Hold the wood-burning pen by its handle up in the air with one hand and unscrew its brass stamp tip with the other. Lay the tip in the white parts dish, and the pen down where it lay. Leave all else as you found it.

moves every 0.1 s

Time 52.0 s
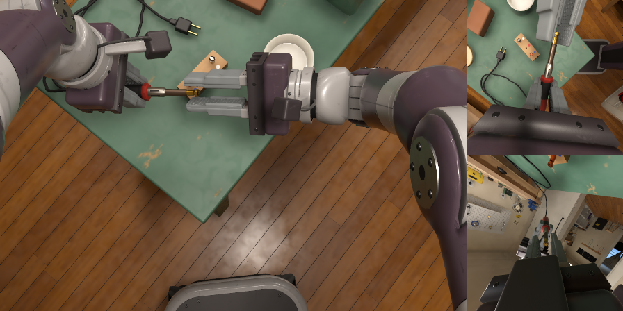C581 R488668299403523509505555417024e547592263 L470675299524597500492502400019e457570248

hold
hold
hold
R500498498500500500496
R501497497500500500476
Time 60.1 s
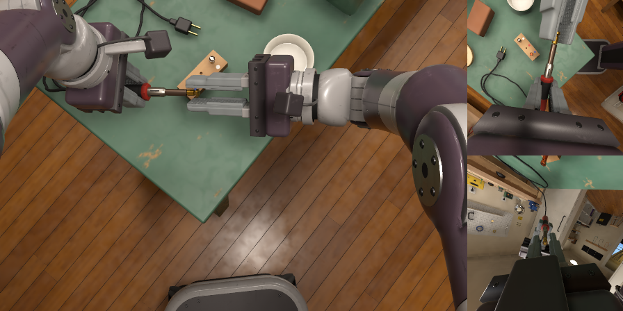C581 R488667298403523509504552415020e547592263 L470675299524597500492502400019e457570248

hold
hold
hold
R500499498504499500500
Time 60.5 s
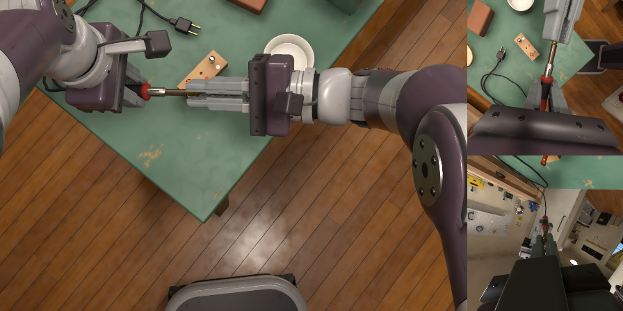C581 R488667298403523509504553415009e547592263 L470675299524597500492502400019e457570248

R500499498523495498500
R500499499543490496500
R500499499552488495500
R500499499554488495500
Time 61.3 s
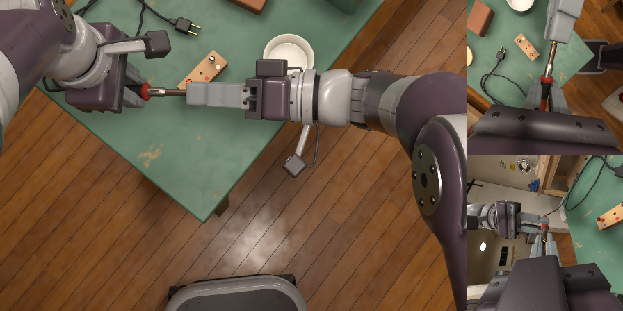C581 R488667298403522510524586544009e547593261 L470674299524597500492502400019e457570248

R500499499555487494500
R500499499554487494500
R500498499554488495500
R500498498554488495500
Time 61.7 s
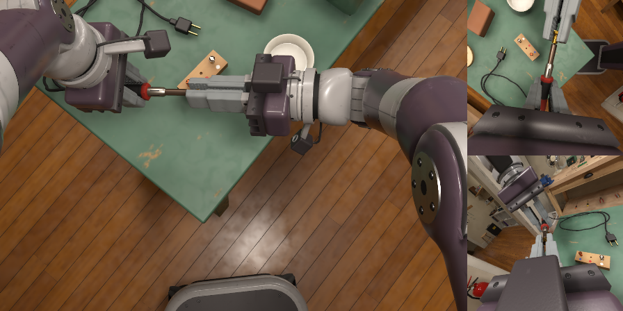C581 R488667298403522509514524596009e547594260 L470674299525597500492502400019e456570248

R500499498554488495500
R500499498554488494500
R500499499554488494500e500505493 Le500502502
R500499499554487495500
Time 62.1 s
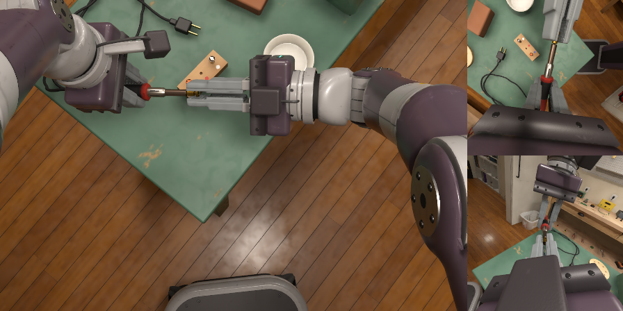C581 R488667298403522509495446584009e547595258 L470674299525597500492502400019e456570248

R500499498554487495500
R500499498555488495500
R500499498555488494500
R500499498554488494500
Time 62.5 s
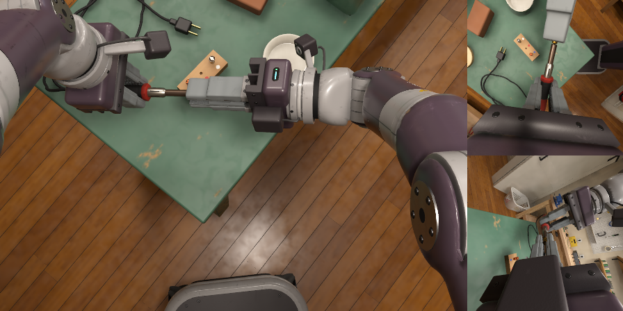C581 R488667298403523509479404516009e548596255 L470674299524597500492502400019e457570248

R500499498554487495500
R500499498554487495500
R500499498554488495500
R500499499554488495500
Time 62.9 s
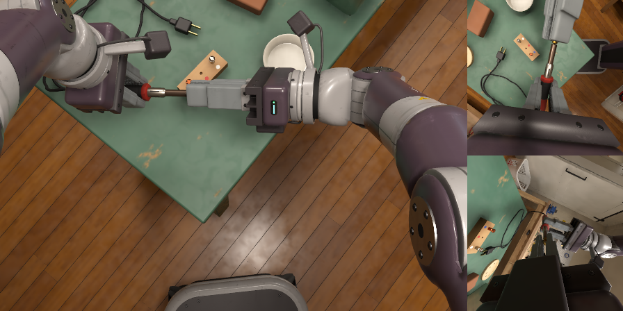C581 R488667298403523509477425438009e548598253 L470675299524597500491502400019e457570248

R500499499554488495500
R500499498554488494500
R500499498554488494500
R500499498552488495500
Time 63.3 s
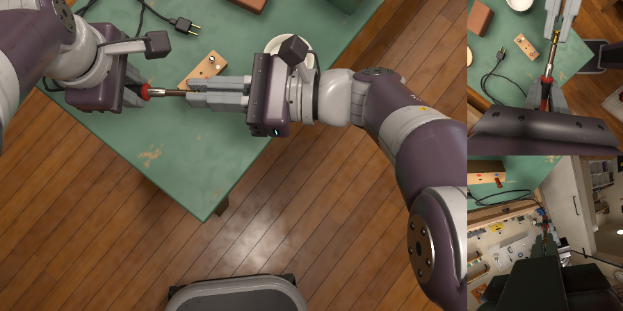C581 R488667298403523510489495401009e548600249 L470675299524597500492502400019e457570248

R502499499540490496500
R503498499525494497500
R503498498512497499500
hold
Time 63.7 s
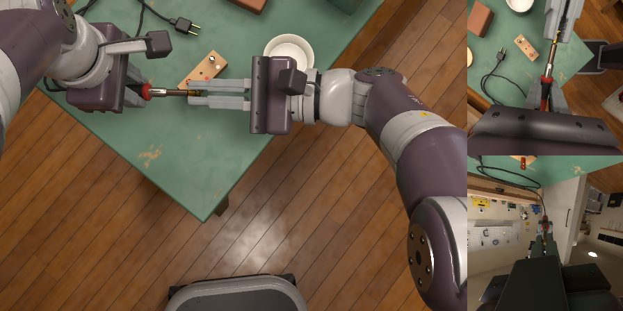C581 R489667298403523510497528404009e548602248 L470674299524597500492502400019e457570248

hold
hold
R502499499499500500511
hold
hold
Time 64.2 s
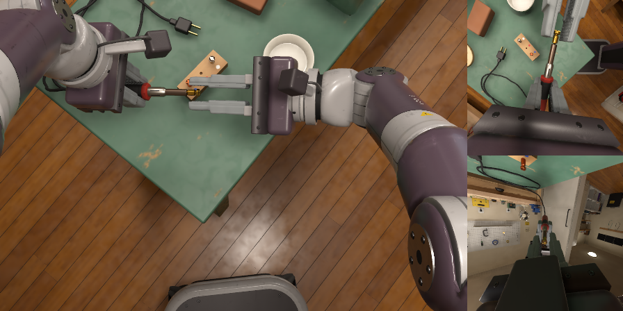C581 R489667298403523509497528404020e548602248 L470674299524597500492502400019e457570248

hold
R499499499496501500500
R498499499489503501500
R497499499475506503500
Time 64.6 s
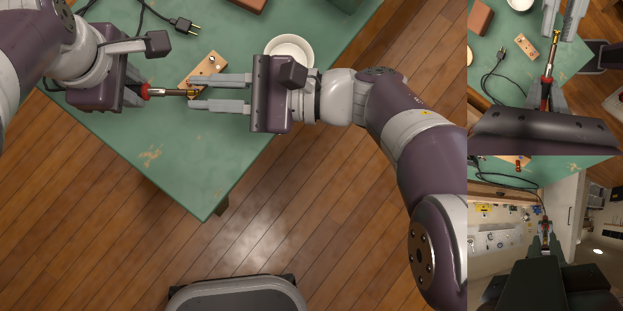C581 R489667298403523510494515401020e548601248 L470674299524597500492502400019e457570248

R498500499459509504500
R500499499450511505500
R500499498446512505500
R500499498446513505500
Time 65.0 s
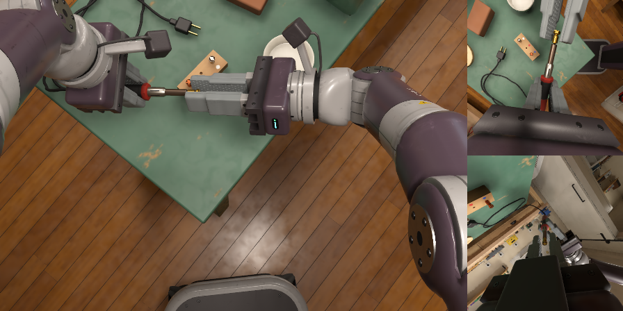C581 R488667298403523509479444420020e548599251 L470675299524597500492502400019e457570248

R500499499446513505500
R500499499446512505500
R500499499446512505500
R500499499446512505500
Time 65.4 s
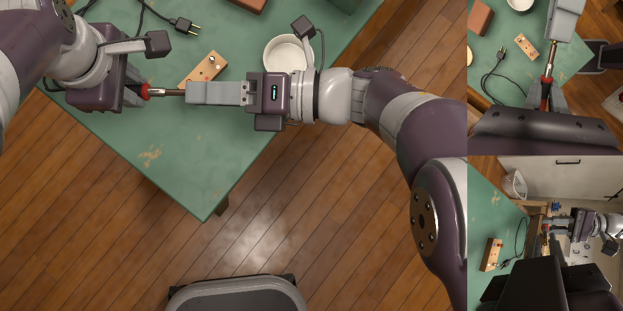C581 R488667298403523509476403490020e548597254 L470675299524597500492502400019e457570248

R500499499446513505500
R500499499446513505500
R500499499447512505500
R500499498447512506500
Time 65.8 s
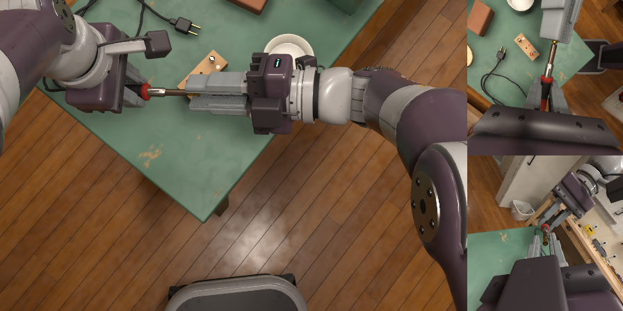C581 R488667298403523509489426567020e547595257 L470674299524597500492502400019e457570248

R500499498446512506500
R500499499445512505500
R500499499446512505500
R500499499446512505500
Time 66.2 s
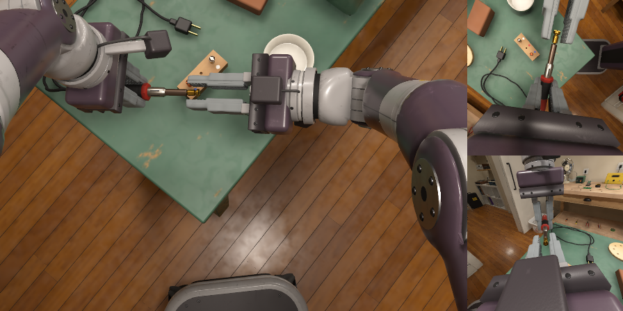C581 R488667298403522509509498600020e547594259 L470675299524597500492502400019e457570248

R500499499446512505500
R500499499446512505500
R500499499446513505500
R500499498446513506500
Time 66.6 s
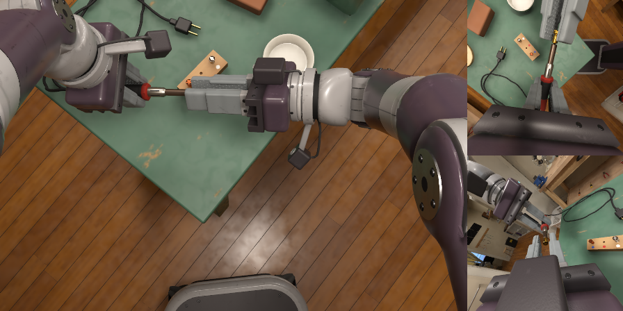C581 R488667298403523509523571566020e547593261 L470675299524597500492502400019e457570248

R500498498446512506500
R500499499447512506500
R500500499446512505500
R500499499446512505500
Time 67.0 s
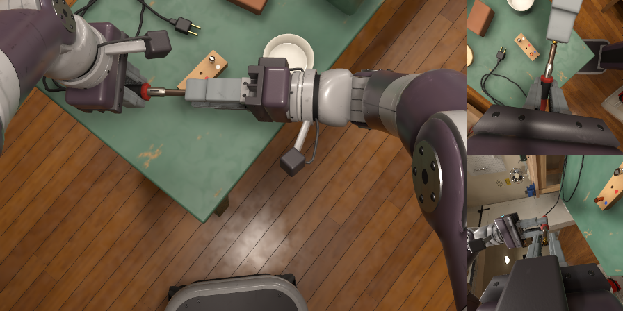C581 R488667298403523509522597490020e547592262 L470675299524597500492502400019e457570248

R500499499446512505500
R500499499446513506500
R500499499446513506500
R500499498458510504500
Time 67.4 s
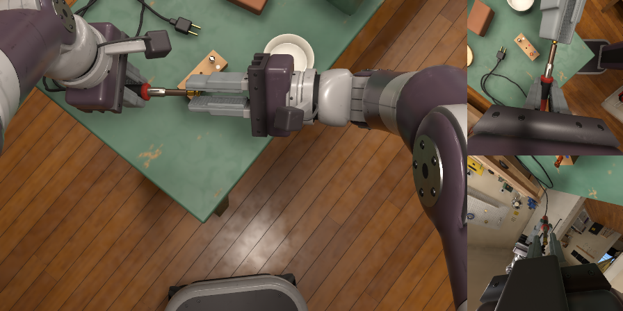C581 R488667298403523510506561421020e547592263 L470675299524597500492502400019e457570248

R500499499480505502500
R500499499
hold
R500499499500500500480
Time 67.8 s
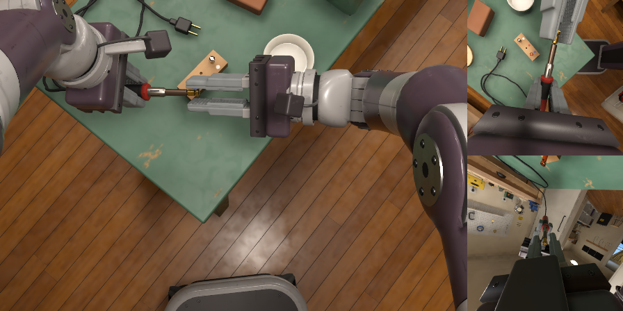C581 R488667298403523510504553415020e547592263 L470675299524597500492502400019e457570248

hold
hold
hold
R500499498513497499500
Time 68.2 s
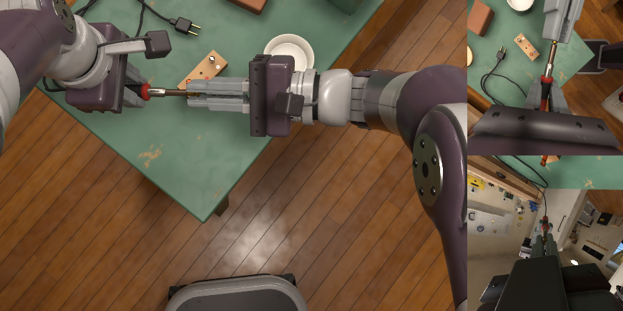C581 R488667298403523510504554416009e547592263 L470675299524597500492502400019e457570248

R500499498534492497500
R500498499549488495500
R500499499554487494500
R500499499554488495500
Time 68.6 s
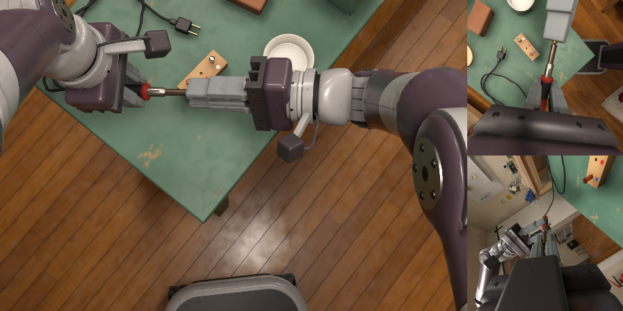C581 R488667298403522509519595474009e547592263 L470675299524597500492502400019e457570248

R500499498554488495500
R500498498554488494500
R500499499554487494500
R500499499554487494500
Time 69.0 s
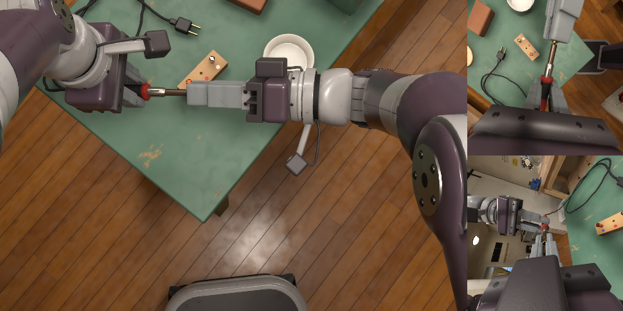C581 R488667298403522509523581554009e547593261 L470674299524597500492502400019e456570248

R500499498554488494500
R500499498555488495500
R500499499554488495500
R500499499554488494500
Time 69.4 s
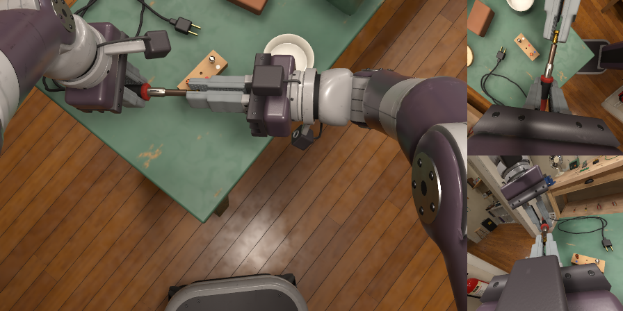C581 R488667298403522509512514598009e547594260 L470674299524597500492502400019e457570248

R500499498554488494500
R500499498554487495500e500505493 Le500502502
R500498499554487495500
R500498499554488495500
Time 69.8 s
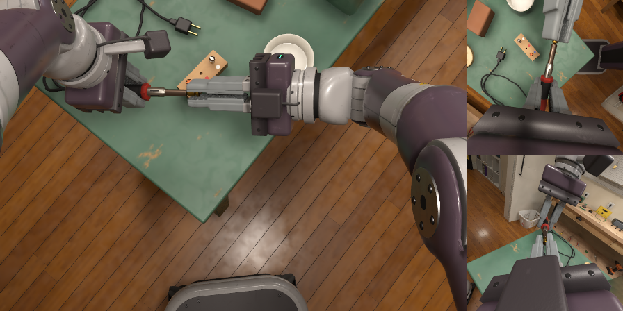C581 R489667298403522508492438578009e547595258 L470674299524597500492502400019e457570248

R500499498554488495500
R500499498555488495500
R500499498554488494500
R500499499554488494500
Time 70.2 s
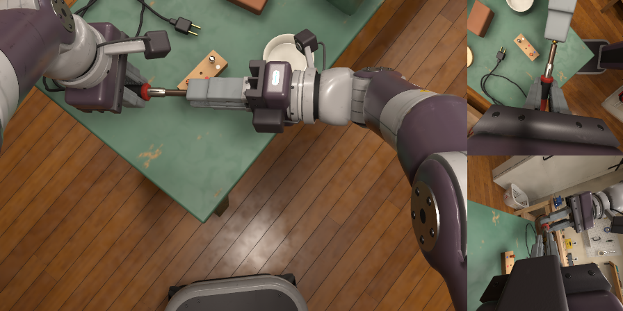C581 R489667298403523509477403506009e548596255 L470674299525597500492502400019e456570248

R500499499554487495500
R500499498554487495500
R500499498554488495500
R500499499555488495500
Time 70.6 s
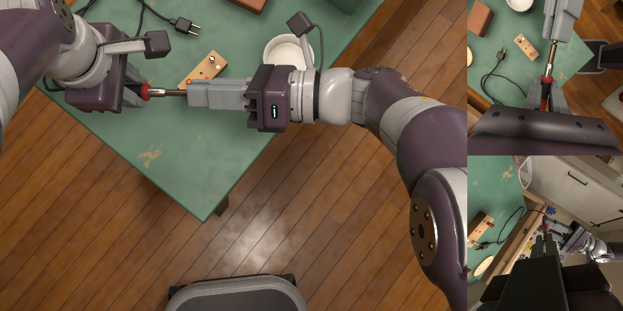C581 R489667298403523509477432431009e548598253 L470674299524597500492502400019e457570248

R500499499554488495500
R500499499554488495500
R500499499554488494500
R501499498546489495500
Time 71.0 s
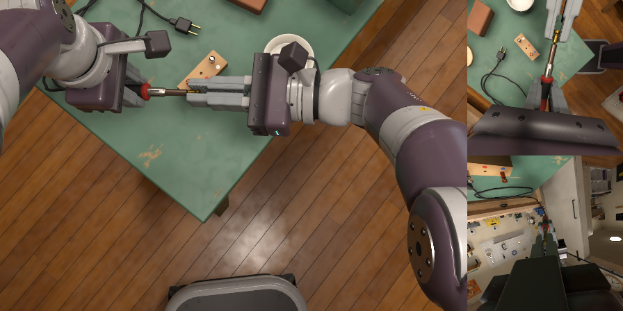C581 R489667298403523510491505401009e548600249 L470674299524597500492502400019e457570248

R502498498532492497500
R503498498518496498500
R503498499507498499500
hold
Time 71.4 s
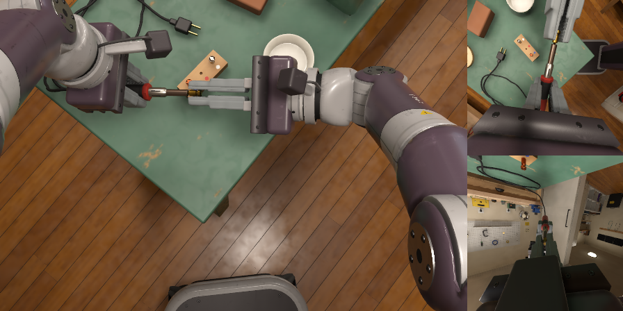C581 R489667298403523509498528404009e548601248 L470674299525597500492502400019e457570248

hold
R502498498500501500511
hold
hold
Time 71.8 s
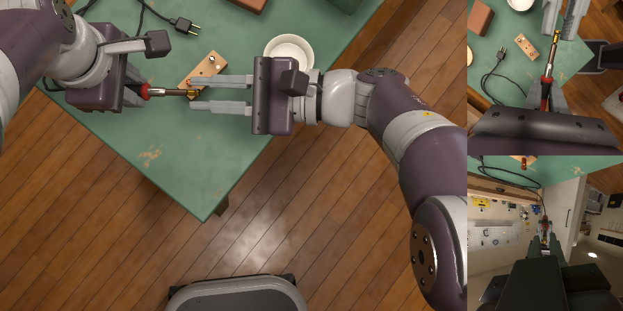C581 R489667298403523510497528404020e549601248 L470674299524597500492502400019e457570248

hold
R500499500498500501500
R498500500492501501500
R497500499483504502500
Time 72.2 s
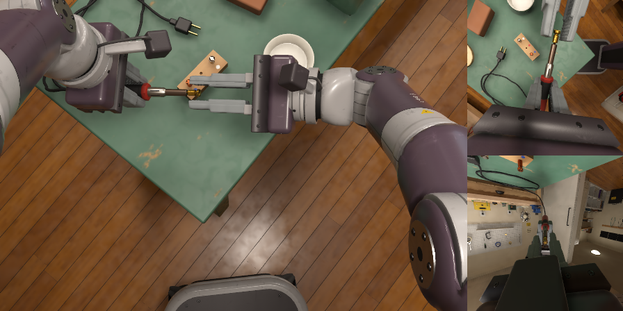C581 R489667298403523509495520402020e548601248 L470675299524597500492502400019e457570248

R498499498467508503500
R499499498453511504500
R500499499447512505500
R500499499446512506500
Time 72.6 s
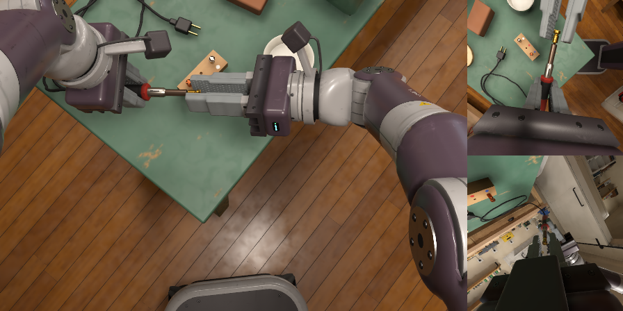C581 R489667298403523509481452414020e548599251 L470674299524597500492502400019e457570248

R500499499446512505500
R500499499446512505500
R500499498446513505500
R500499499446513505500
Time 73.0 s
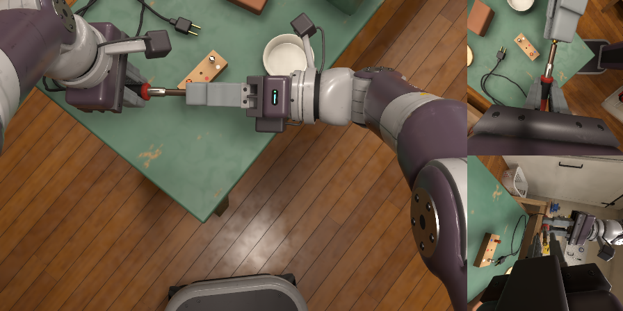C581 R489667298403523509476405480020e548597254 L470675299524597500492502400019e457570248

R500499499447512505500
R500499499447512505500
R500499499446512505500
R500499498446512505500
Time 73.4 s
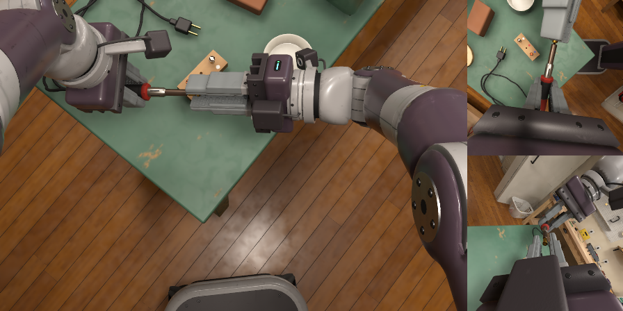C581 R489667298403523508486420559020e548595257 L470675299524597500492502400019e457570248

R500499498446513505500
R500499499446513505500
R500499499446512506500
R500499499446512506500
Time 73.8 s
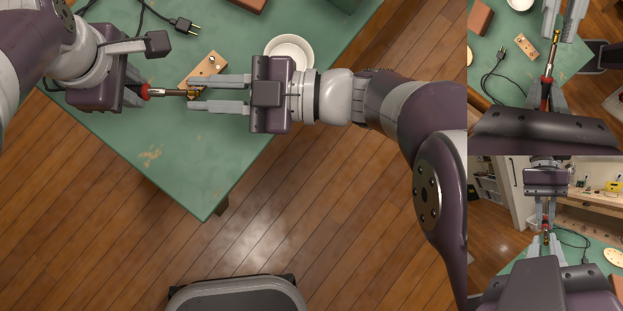C581 R489667298403522509506488599020e547594259 L470674299524597500492502400019e457570248

R500499499446512505500
R500499499446512505500
R500498499446512505500
R500499499446512505500
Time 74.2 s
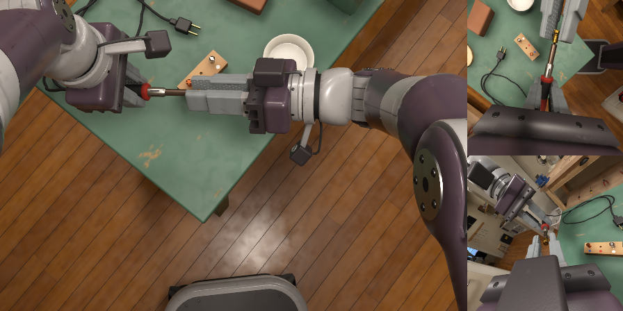C581 R489667298403523509522564574020e547593261 L470675299524597500492502400019e457570248

R500499499446513506500
R500499499446513506500
R500499498446512505500
R500499499446512505500
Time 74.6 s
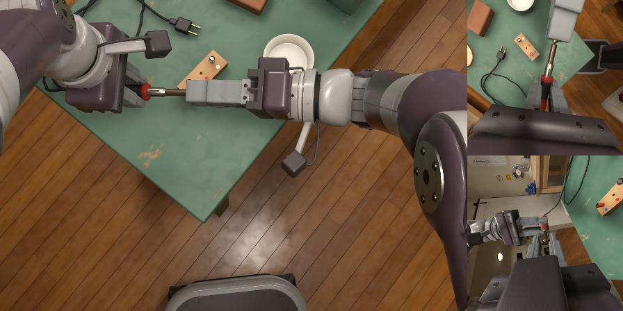C581 R489667298403523509523597500020e547592262 L470675299524597500492502400019e457570248

R500499499447512506500
R500499498446512506500
R500499499446513505500
R500499499450512505500
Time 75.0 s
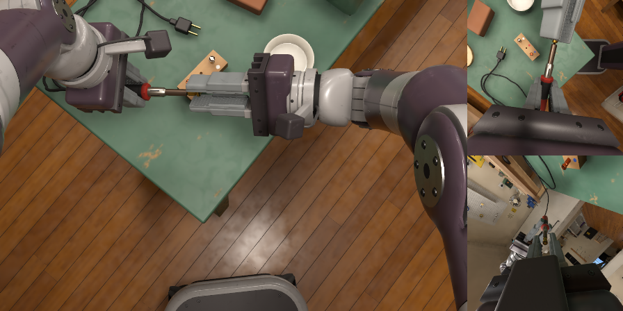C581 R489667298403523510509567427020e547592263 L470675299524597500492502400019e457570248

R500499499469507504500
R500499499489502501500
R500499499
R500499499500500500480
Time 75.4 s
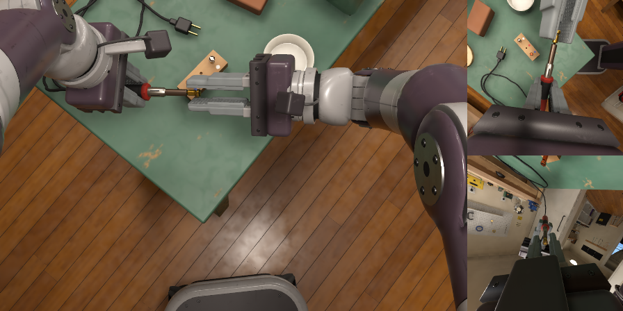C581 R489667298403523509504552415020e547592263 L470675299524597500492502400019e457570248

hold
hold
hold
R500499498504500500500
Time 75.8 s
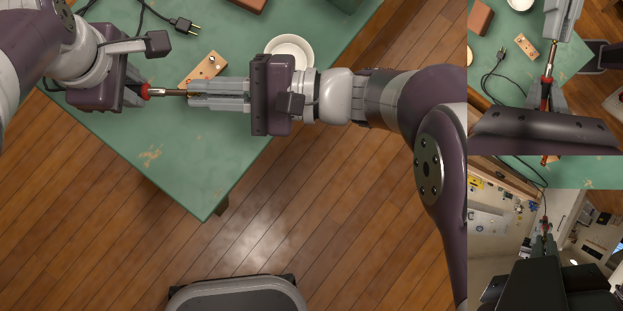C581 R489667298403523509504553415009e547592263 L470674299524597500492502400019e457570248

R500499498523495498500
R500499499543490496500
R500499499553488495500
R500499499554488495500
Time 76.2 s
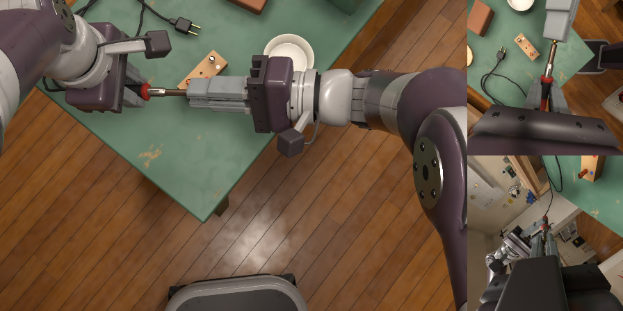C581 R489667298403522510517592464009e547592263 L470675299524597500492502400019e457570248

R500499499554488494500
R500498499554488494500
R500499498554488494500
R500499498554487494500
